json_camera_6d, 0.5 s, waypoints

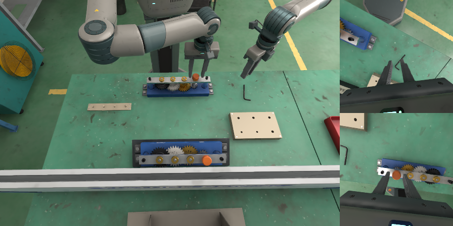R 124 -182 768, 1 45 89, -100 2 0, 47. L 358 -185 765, 1 44 90, 81 -53 25, 28. Base. Camera 736, -1 -44 -90
{"right": {"position": [0.124, -0.182, 0.768], "rotation": [0.014, 0.894, -0.447, -1.000, 0.017, 0.004], "gripper": 0.047}, "left": {"position": [0.358, -0.185, 0.765], "rotation": [-0.582, -0.727, 0.364, 0.813, -0.527, 0.247], "gripper": 0.028}, "base": [0.000, 0.000, 0.000]}

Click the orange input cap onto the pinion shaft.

{"right": {"position": [0.123, -0.189, 0.754], "rotation": [0.014, 0.899, -0.438, -1.000, 0.016, 0.001], "gripper": 0.047}, "left": {"position": [0.358, -0.185, 0.766], "rotation": [-0.582, -0.727, 0.365, 0.813, -0.527, 0.247], "gripper": 0.028}, "base": [0.000, 0.000, 0.000]}
